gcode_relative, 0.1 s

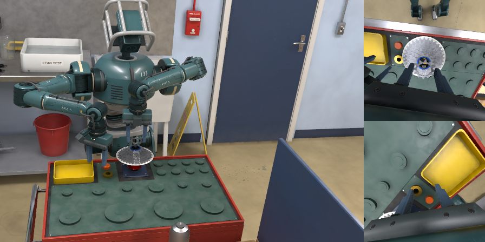R 452 -219 1037, 0 0 -100, -69 -72 0, 54. L 442 -62 1111, 0 0 -100, 26 97 0, 51. Base. Camera 1816 -495 1898, -82 37 -43, 37 92 9

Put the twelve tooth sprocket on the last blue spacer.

T2 G91 G1 X0.1 Y-0.2 Z-7.6 A0.0 B0.0 C0.0 S41.8
